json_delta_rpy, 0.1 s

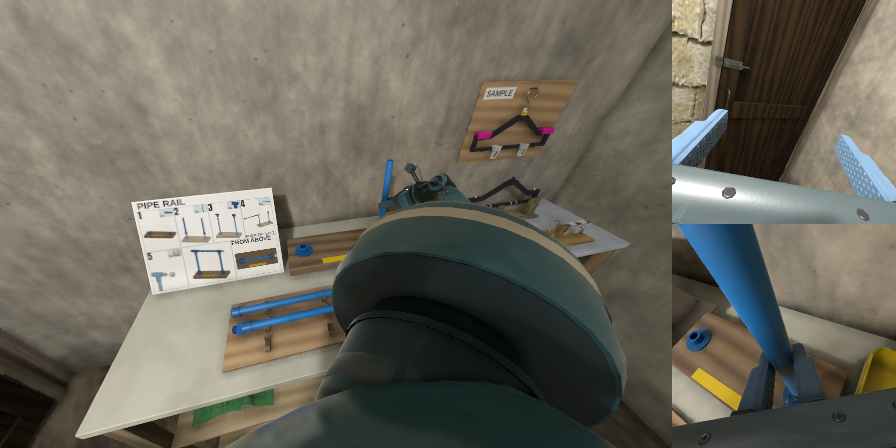R 268 -755 1024, 81 -13 -57, -16 -99 0, 20. L 430 472 1386, 98 18 -7, 19 -98 11, 110. Base. Head -60 37. Camera 73 -74 1442, 40 -70 -60, -87 -50 0

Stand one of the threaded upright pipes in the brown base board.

{"right": {"position": {"x": -0.3, "y": -0.3, "z": 0.0}, "rotation": {"roll": 0.2, "pitch": 0.1, "yaw": -4.7}, "grip": 0.00}}
